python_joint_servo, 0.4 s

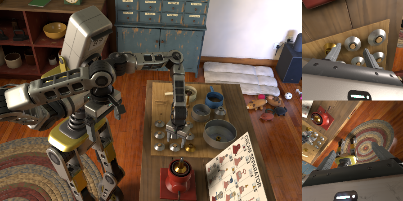R joints 158 35 -122 90 -39 105 -134, 354 -192 1330, 0 0 -100, 0 -100 0, 110. L joints 81 59 -111 107 -104 64 -32, 386 274 845, 0 0 -100, -100 -9 0, 68. Torso joints 466. Base. Camera 840 -676 2036, -41 63 -66, 82 57 4
right.servo_j([2.756, 0.619, -2.125, 1.574, -0.673, 1.830, -2.340])
right.gripper.move(0.110)
left.servo_j([1.411, 1.027, -1.945, 1.876, -1.819, 1.115, -0.557])
left.gripper.move(0.068)
torso.move(0.466)
base.move(0.000, 0.000, 0.000)

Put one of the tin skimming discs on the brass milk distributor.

left.servo_j([1.356, 0.995, -1.956, 1.824, -1.850, 1.063, -0.554])
